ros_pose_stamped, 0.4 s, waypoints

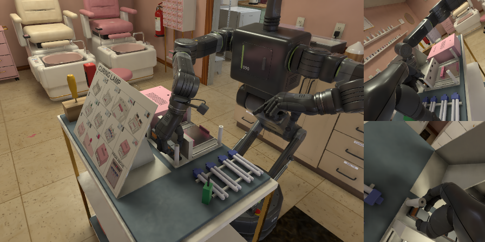R 591 91 68, -29 -2 -96, 96 -5 -29, 22, tips 14 28 124, 24 65 125, 6 65 124, -10 43 56, -22 42 51. L 389 298 203, 17 -39 -91, -36 83 -42, 65, tips 15 9 124, 15 -99 126, 6 -43 74, -10 -40 66, -22 -39 60. Base. Camera 979 609 577, -53 -66 -53, -79 62 2
right_pose: {position: {x: 0.5913, y: 0.0909, z: 0.0685}, orientation: {x: -0.717, y: -0.682, z: 0.111, w: 0.094}}
right_gripper: {position: 0.0221}
right_thumb: {thumb_x: 0.0142, thumb_y: 0.0278, thumb_z: 0.1240}
right_index: {index_x: 0.0240, index_y: 0.0647, index_z: 0.1245}
right_middle: {middle_x: 0.0060, middle_y: 0.0651, middle_z: 0.1242}
right_ring: {ring_x: -0.0100, ring_y: 0.0430, ring_z: 0.0558}
right_little: {little_x: -0.0219, little_y: 0.0416, little_z: 0.0506}
left_pose: {position: {x: 0.3887, y: 0.2975, z: 0.2033}, orientation: {x: -0.199, y: 0.956, z: -0.211, w: 0.044}}
left_gripper: {position: 0.0646}
left_thumb: {thumb_x: 0.0150, thumb_y: 0.0086, thumb_z: 0.1241}
left_index: {index_x: 0.0153, index_y: -0.0987, index_z: 0.1259}
left_middle: {middle_x: 0.0061, middle_y: -0.0434, middle_z: 0.0738}
left_ring: {ring_x: -0.0102, ring_y: -0.0400, ring_z: 0.0659}
left_little: {little_x: -0.0218, little_y: -0.0387, little_z: 0.0596}
base: {forward: 0.0000, left: 0.0000, turn_left: 0.000}

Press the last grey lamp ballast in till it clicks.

right_pose: {position: {x: 0.6077, y: 0.0902, z: 0.0805}, orientation: {x: -0.720, y: -0.683, z: 0.098, w: 0.075}}
right_gripper: {position: 0.0237}
right_thumb: {thumb_x: 0.0153, thumb_y: 0.0270, thumb_z: 0.1240}
right_index: {index_x: 0.0242, index_y: 0.0649, index_z: 0.1253}
right_middle: {middle_x: 0.0060, middle_y: 0.0661, middle_z: 0.1242}
right_ring: {ring_x: -0.0100, ring_y: 0.0410, ring_z: 0.0598}
right_little: {little_x: -0.0219, little_y: 0.0406, little_z: 0.0546}
left_pose: {position: {x: 0.3885, y: 0.2977, z: 0.2033}, orientation: {x: -0.199, y: 0.956, z: -0.211, w: 0.044}}
left_gripper: {position: 0.0644}
left_thumb: {thumb_x: 0.0151, thumb_y: 0.0086, thumb_z: 0.1242}
left_index: {index_x: 0.0153, index_y: -0.1017, index_z: 0.1246}
left_middle: {middle_x: 0.0061, middle_y: -0.0439, middle_z: 0.0731}
left_ring: {ring_x: -0.0102, ring_y: -0.0399, ring_z: 0.0658}
left_little: {little_x: -0.0215, little_y: -0.0386, little_z: 0.0597}
